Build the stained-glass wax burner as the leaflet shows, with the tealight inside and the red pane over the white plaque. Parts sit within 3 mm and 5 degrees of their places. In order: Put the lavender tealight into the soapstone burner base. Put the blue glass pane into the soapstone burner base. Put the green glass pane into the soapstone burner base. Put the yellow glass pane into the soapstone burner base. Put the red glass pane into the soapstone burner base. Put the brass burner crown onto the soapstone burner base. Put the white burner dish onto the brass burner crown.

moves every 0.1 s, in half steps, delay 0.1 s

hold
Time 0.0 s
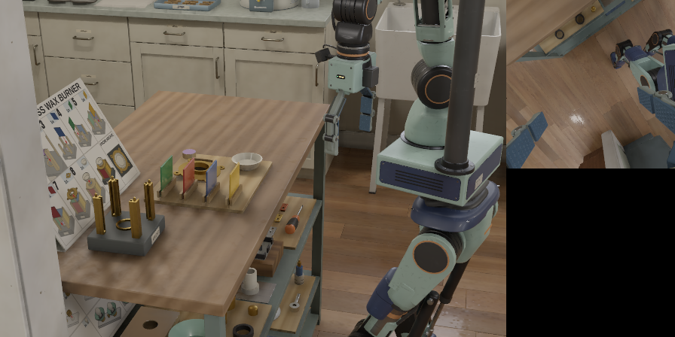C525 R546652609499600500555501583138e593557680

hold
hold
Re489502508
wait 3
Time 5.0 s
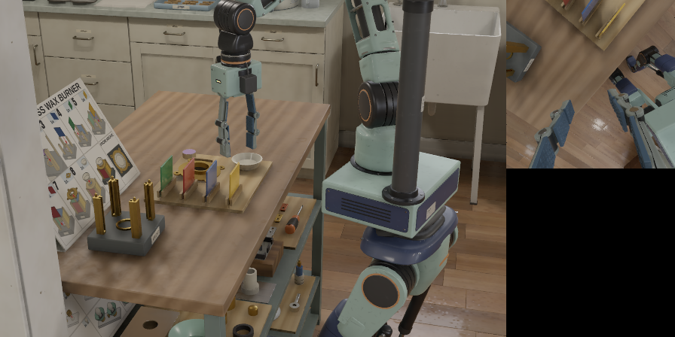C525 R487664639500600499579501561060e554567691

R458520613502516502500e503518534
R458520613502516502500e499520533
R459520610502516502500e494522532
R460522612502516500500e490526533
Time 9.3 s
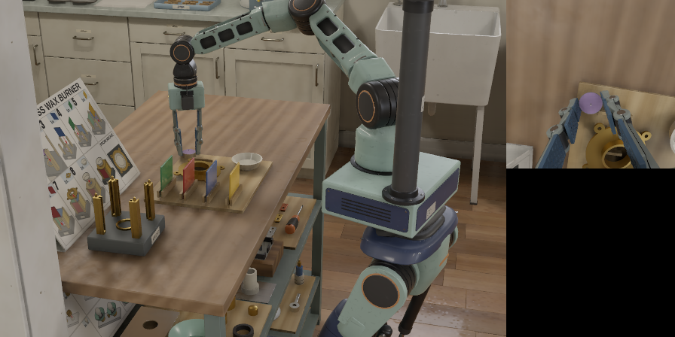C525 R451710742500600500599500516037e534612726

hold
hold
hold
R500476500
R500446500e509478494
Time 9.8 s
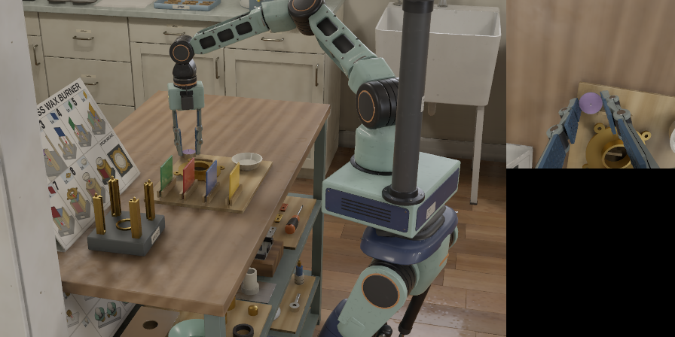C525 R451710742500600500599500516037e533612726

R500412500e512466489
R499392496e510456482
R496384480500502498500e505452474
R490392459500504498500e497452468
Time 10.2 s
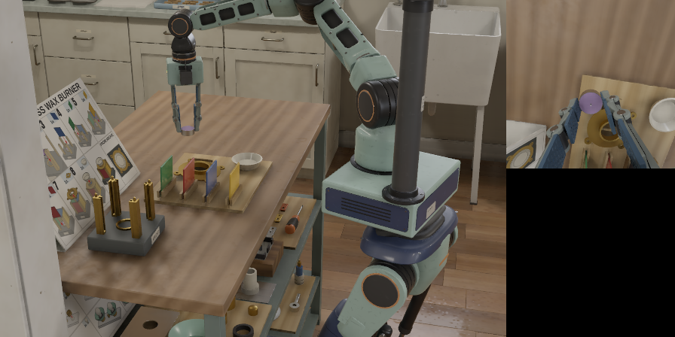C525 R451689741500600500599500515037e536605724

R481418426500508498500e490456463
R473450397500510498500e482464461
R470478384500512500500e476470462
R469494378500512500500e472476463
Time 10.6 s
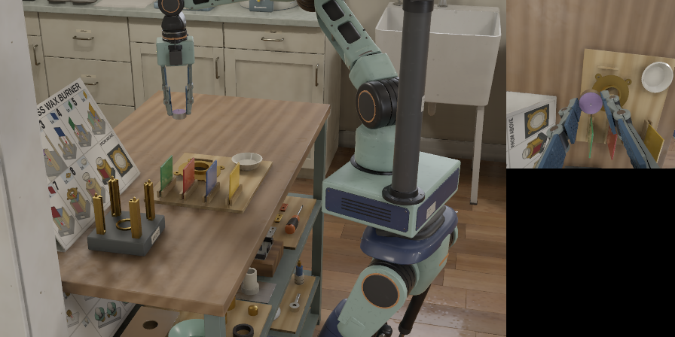C525 R445673720500600501600500508037e533593714

R469498378500512500500e468482462
R469498378498514500500e465486460
R469498378498514500500e463490459
R469498380498512500500e458494456
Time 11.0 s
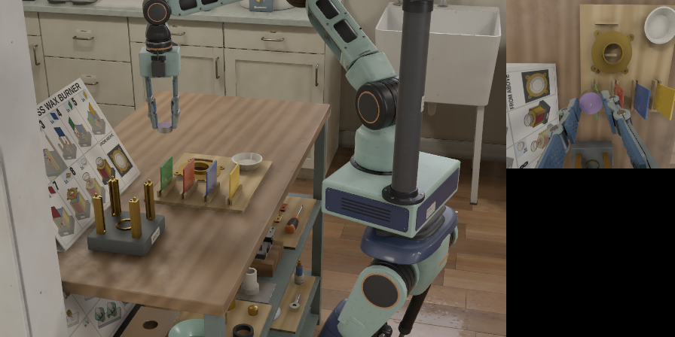C525 R440673696500600501600500499037e527590707

R469498380500512500500e457496452
R469498380500512500500e455498448
R469498378498512500500e454502446
R469498378498512502500e454506444
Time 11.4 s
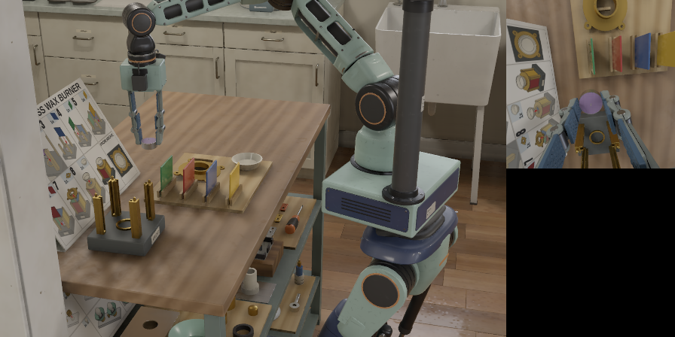C525 R433672669501600501599499489037e517589696

R469498380500512502500e453510438
R468498382500512502500e452514434
R471502388498512500500e454520436
R474512403498510500500e462522443
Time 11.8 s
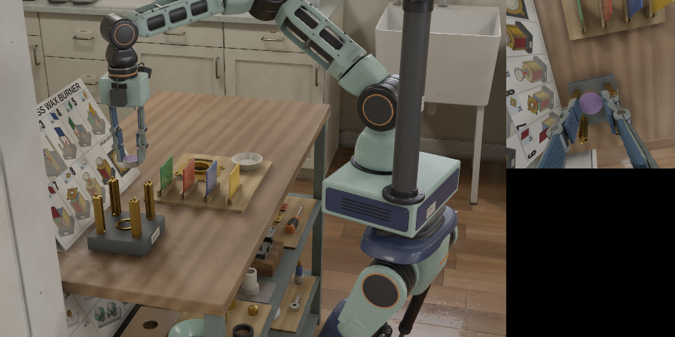C525 R426672642500600501598500480037e506592682

R482542434500508502500e470524463
R491574467500504502500e477528488
R498592488e481530506
R500592498e484530510
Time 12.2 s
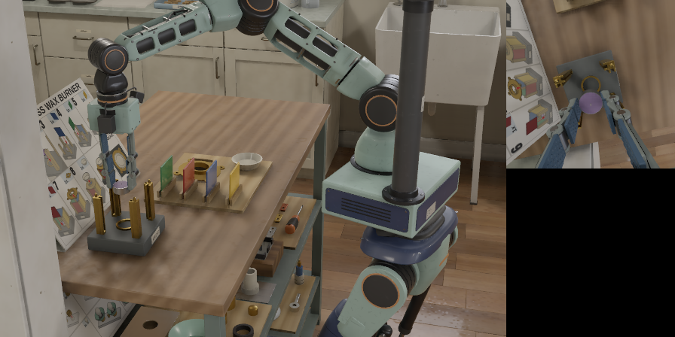C525 R423684630500600501597500475037e499598673

R500572500e487526509
R502548500
R500526502
R500512502
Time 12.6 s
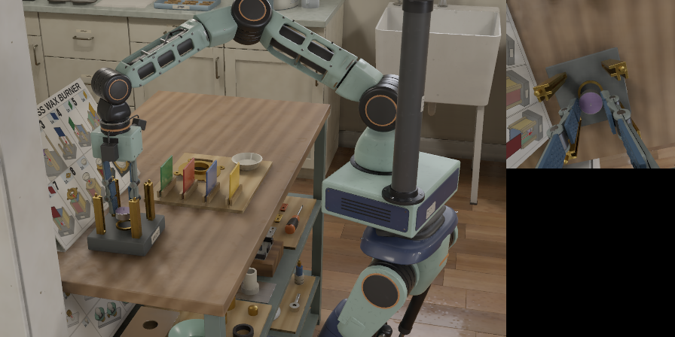C525 R423698630500600500597500475037e496604674

R500504500
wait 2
R500502502
R503506504
R503508505
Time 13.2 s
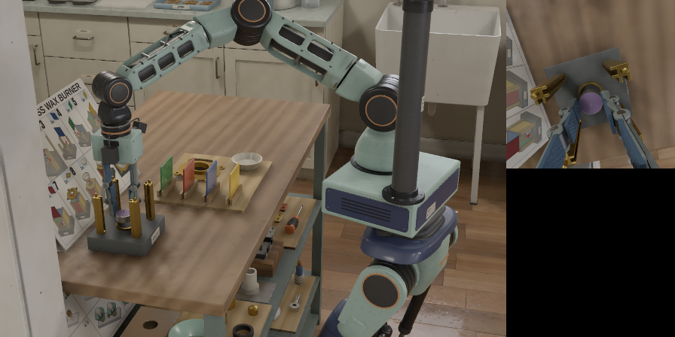C525 R423699630500600500597500475037e495604674

R503510504500498500500
R502510502
R500512500
R500510500
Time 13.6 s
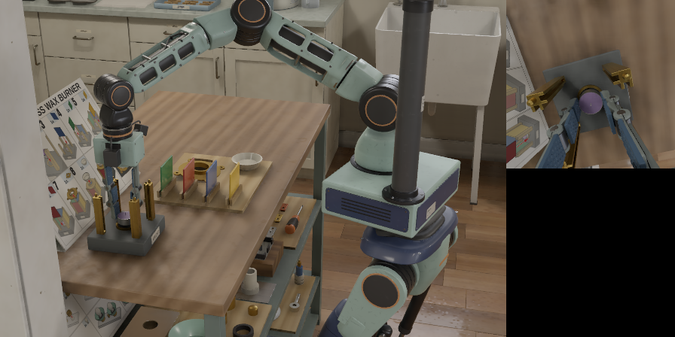C525 R424701631500600500597500476037e495605675

R500510500
R500510500
R500510500
hold
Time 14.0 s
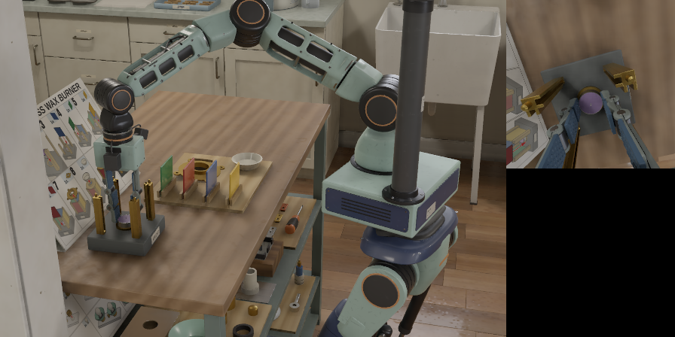C525 R424703631500600500597500476037e495606675

R500500500
hold
hold
hold
hold
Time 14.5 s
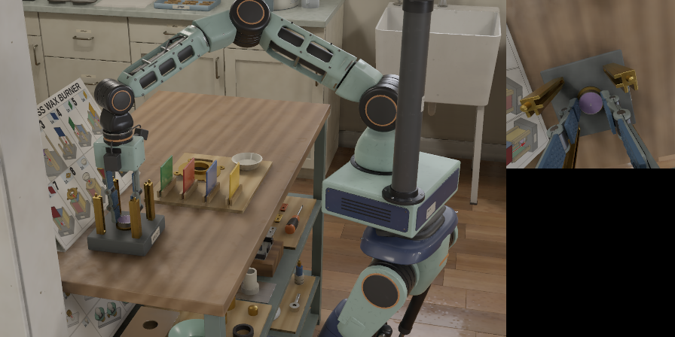C525 R424703631500600500597500476037e495605675

hold
R500500500500500500513
hold
hold
hold
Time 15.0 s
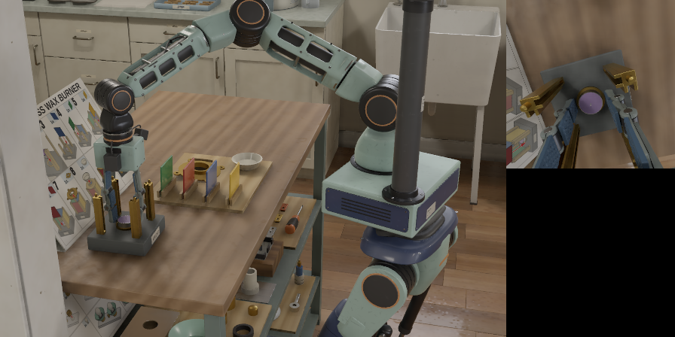C525 R424703631500600500597500476050e495605675

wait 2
R500474500
R500444500
R500412500
R502396502e524462499
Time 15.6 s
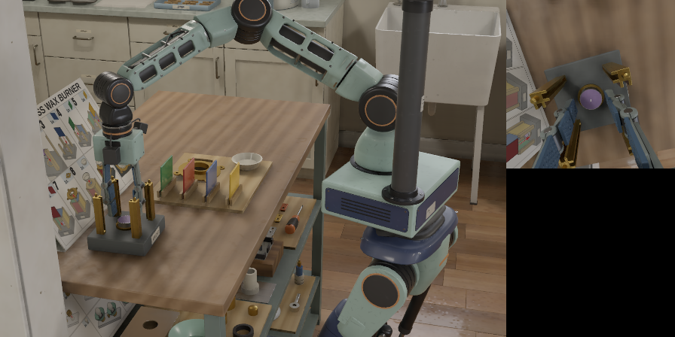C525 R424695631500600500597500476050e498600674

R516406517500500500500e533458514
R537432539500502500475e547452529
R560464563e563448550
R578490582500500500500e578446562
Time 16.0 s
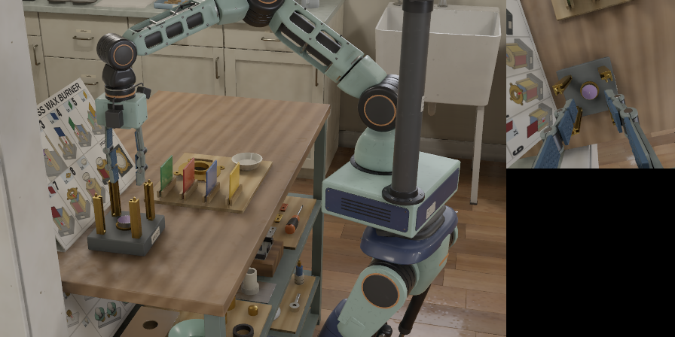C525 R427678635499600500597501476049e504593677

R586504591500500502500e587448558
R588506590500502500500e592452550
R588504590500502500500e592456540
R586504591500502500500e592460532
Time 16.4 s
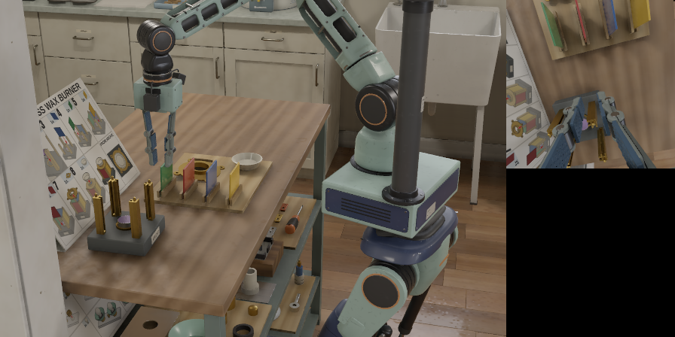C525 R445677654497600501597503475025e524581690

R588506592e593466526
R583512585502502500500e586474519
R568530572
R548544553
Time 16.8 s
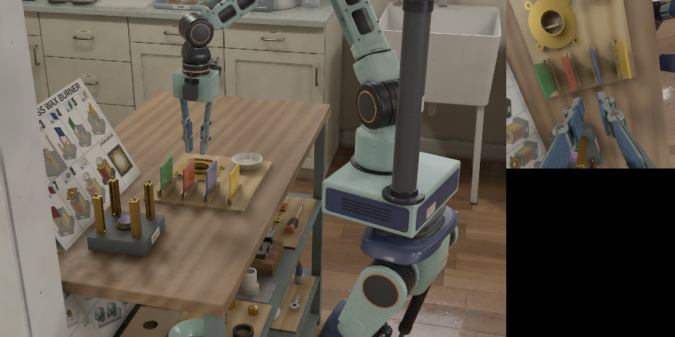C525 R466680676495600501596505474025e547572696

R525544532
R509536513
R502520502
hold
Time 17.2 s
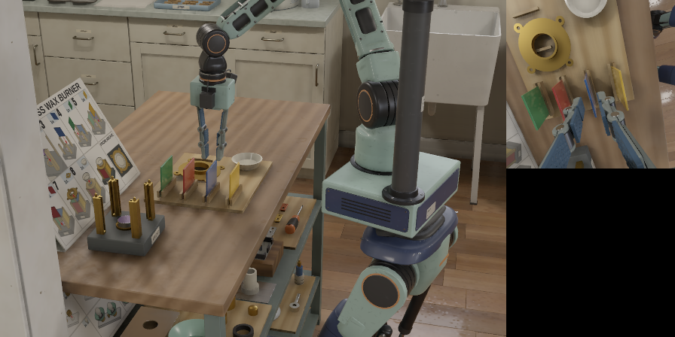C525 R471688681496600501596504474025e548573698

hold
hold
R496512499
R495526497498502502500
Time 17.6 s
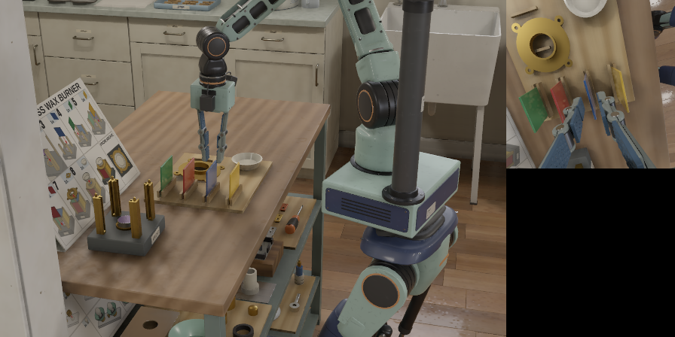C525 R471689681496600502596504474025e547574699

R495532497e484514513
R498530498500500500488e484514513
R498526498e486512509
R500520500
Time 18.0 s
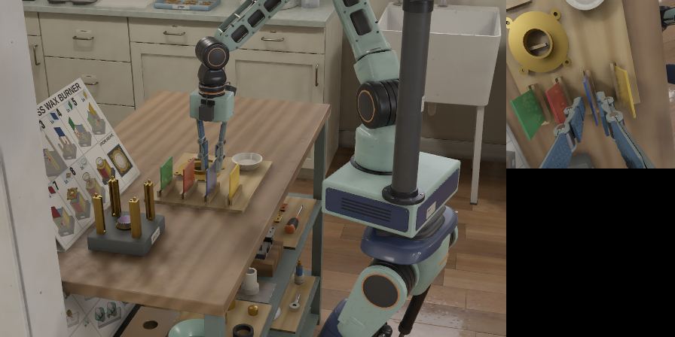C525 R470696681496600501596504473018e544576701

R500510500
R500504500
hold
R500500500500500500488
hold
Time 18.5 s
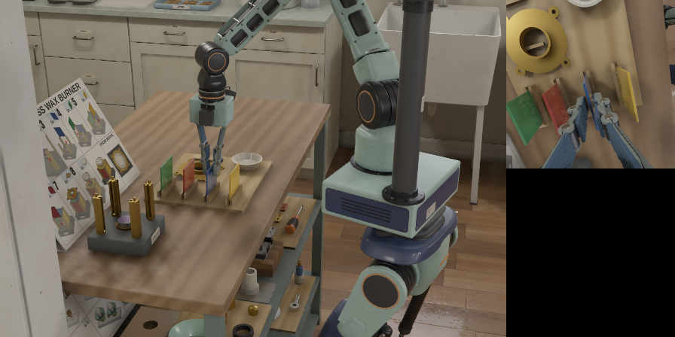C525 R470698681496600501596505473013e542577701

hold
hold
hold
hold
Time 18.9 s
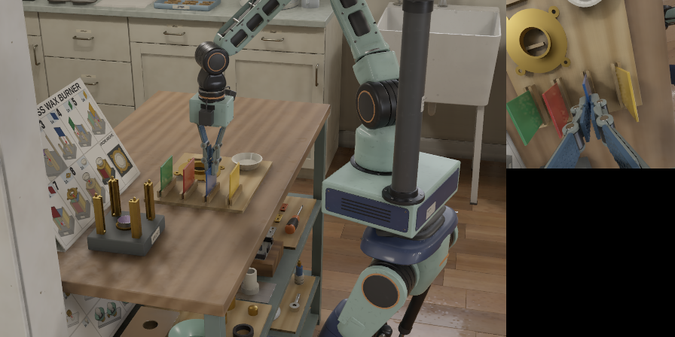C525 R470698681496600501596505473003e542577701

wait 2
R500476500
R500446500
R500414500e541470479
R497394496e544470475
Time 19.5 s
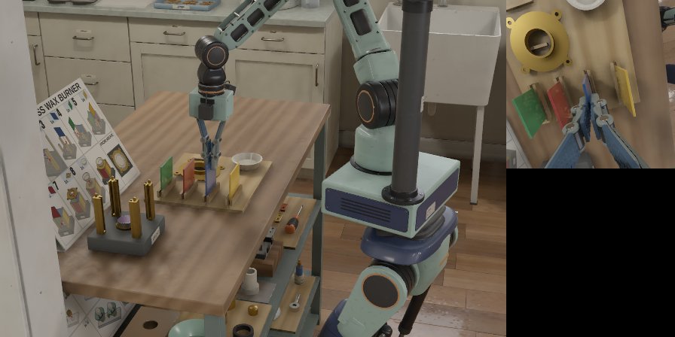C525 R470692681495600501596505473003e545574699

R481386486e525476472
R461396469e495488475
R434426448500498498500e452506483
R414458430500498498500e416524491
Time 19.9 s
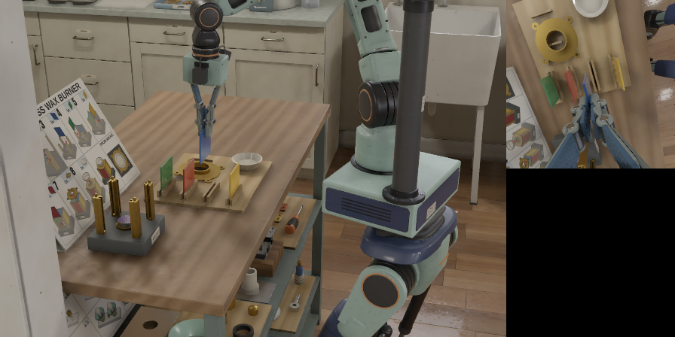C525 R464666676495600501596505473003e547570693

R404482422500498498500e398536488
R402494422e394542479
R402496420500498500500e394548469
R402496420e397552458
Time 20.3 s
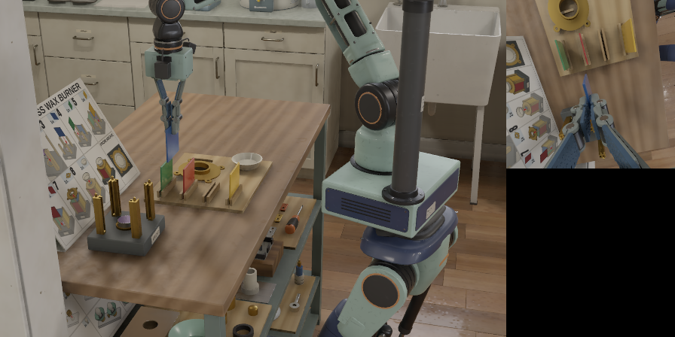C525 R446662661498600501597502474003e530577690

R402496420e403556446
R405496424500498500500e407562433
R412498430e418562427
R424502438
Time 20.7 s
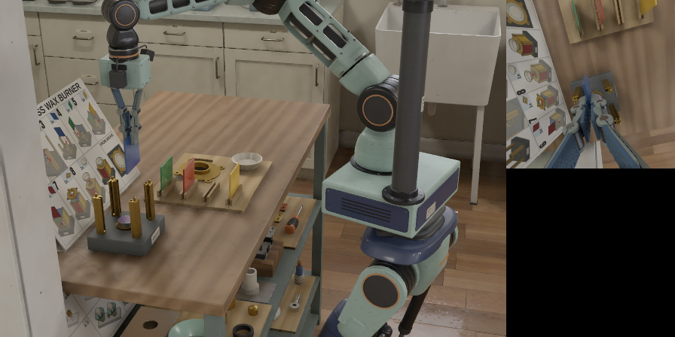C525 R423661642500600501597500476003e502594674

R446510458
R468516476
R484514491498500502500
R496508499
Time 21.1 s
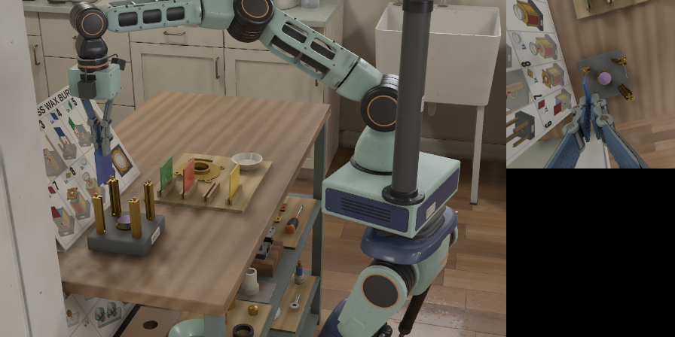C525 R413664633500600501597501476003e496600665

hold
hold
hold
hold
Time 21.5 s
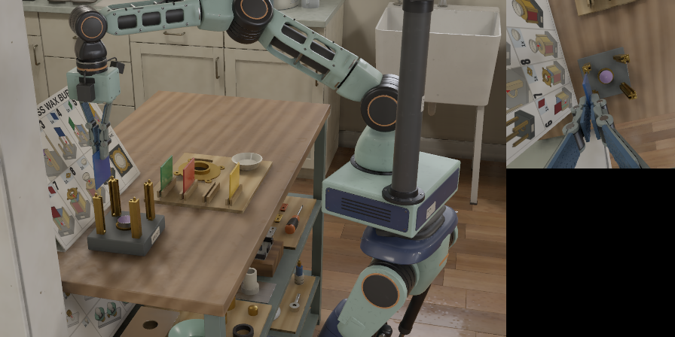C525 R413665633499600500597501476003e495601666

R500502500
R500506502
R500508502500498498500
R498510502
R500510500
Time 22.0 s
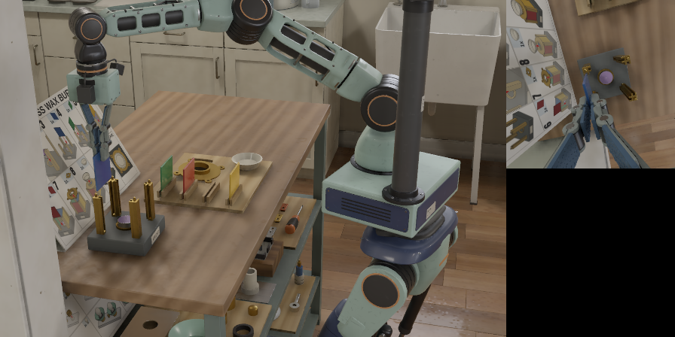C525 R413666633500600500597500477003e495601666

R500510500
R500510500
R500512500
R500508500
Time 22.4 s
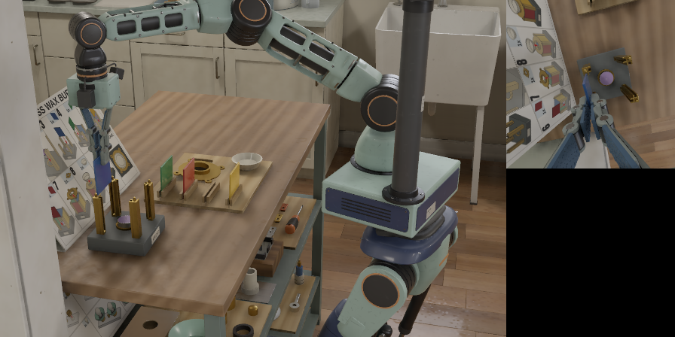C525 R413669633500600500597500477003e495602666

hold
hold
R500520500
R500540500
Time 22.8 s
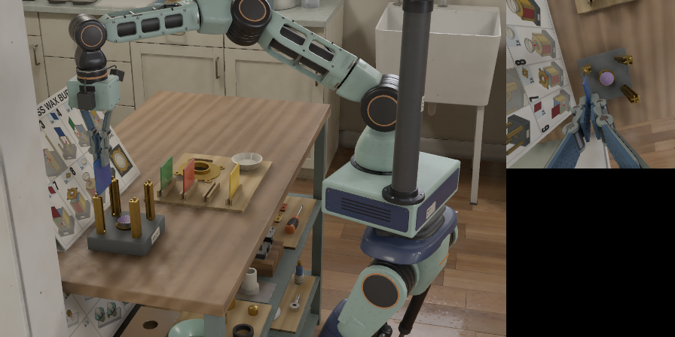C525 R413670633500600500597500477003e495602666

R500556500e493516514
R500562500e493520516
R500558500e492518512
R498548500e494516509
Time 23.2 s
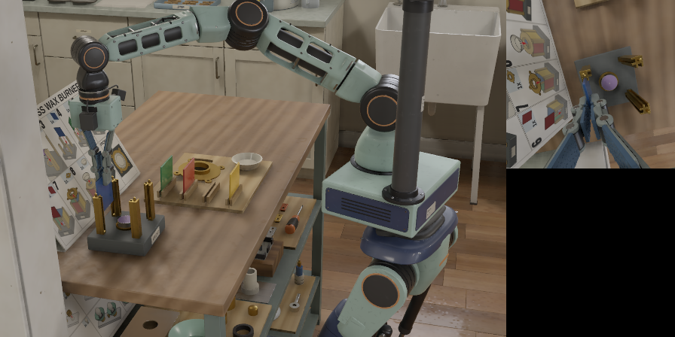C525 R413683633500600500597500477003e493605669

R500534502
R500524502
R500510500
hold
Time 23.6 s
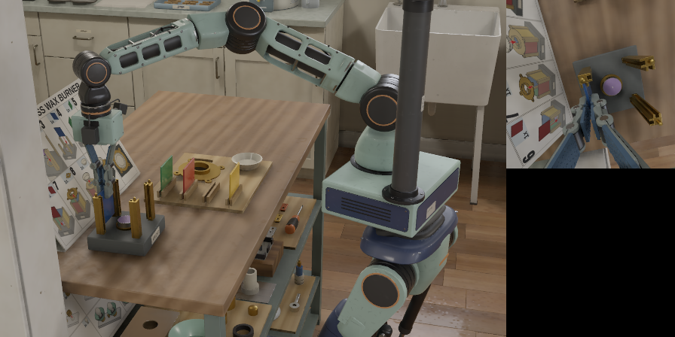C525 R413689634500600500597500477003e492608670

hold
R500500500500500500512
hold
hold
hold
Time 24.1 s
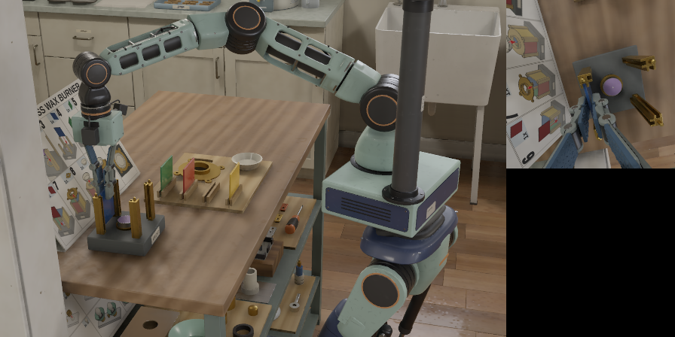C525 R413689634500600500597500477013e492608670

hold
hold
R500478498
R500454502
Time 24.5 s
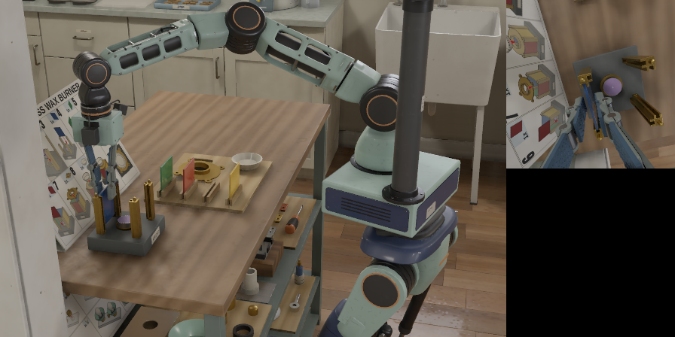C525 R413689633500600500597500477018e492608670

R510438516
R520442539500502502506
R535464568e542458555
R547488590e552462573
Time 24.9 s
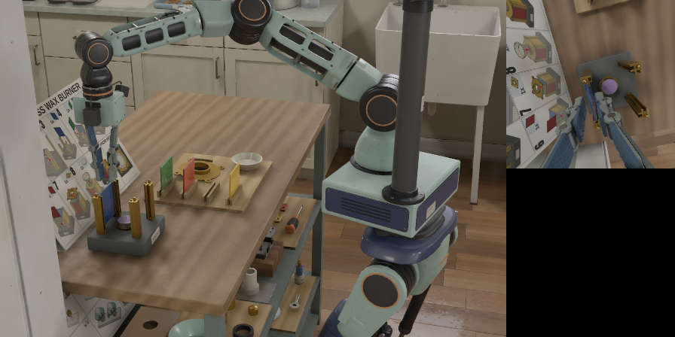C525 R415678637499600500597501476019e496601672

R554502603500502500500e561462577
R556504603500502502500e564464571
R556504603e566468562
R556504603500502500500e565472556
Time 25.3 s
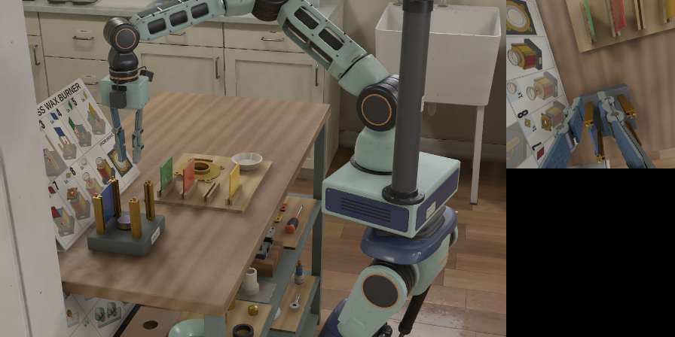C525 R426677659497600501597503475024e510592688

R555508599500502500500e561478551
R552516595e556486546
R541532579502502500500e540496537
R526544556e522506528
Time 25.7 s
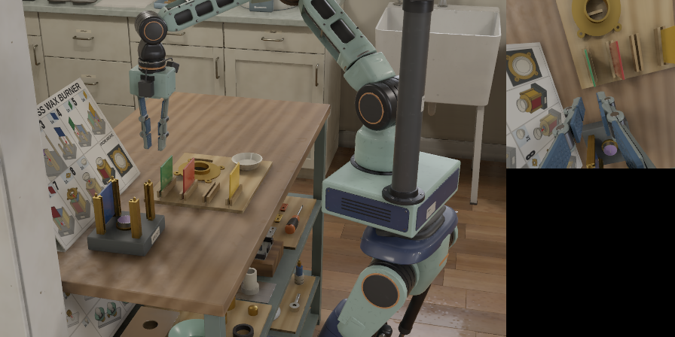C525 R438679681496600501597504474024e524587700

R512544528e506512517
R504534511500500500500
R500516502
hold
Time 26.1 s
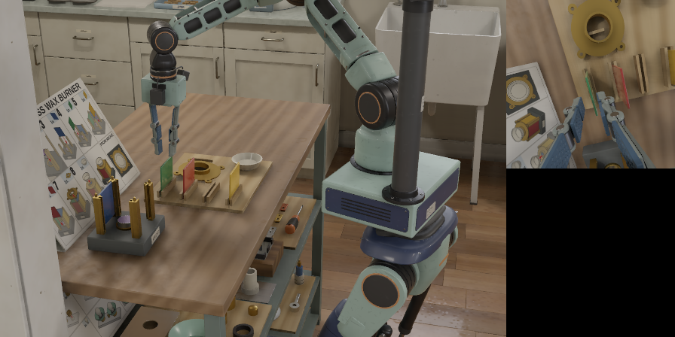C525 R441688689496600501596504473024e526589705

R500500500
hold
R500502500
R502514500
R502526498
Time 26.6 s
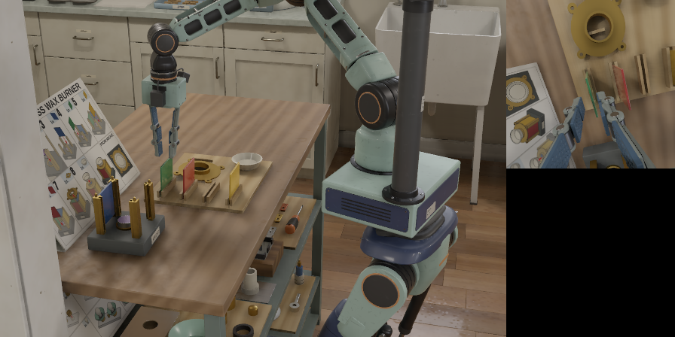C525 R441688689496600501596504473024e526589705

R500530498
R500528500502500502489
R500524500
R500520500500500500500
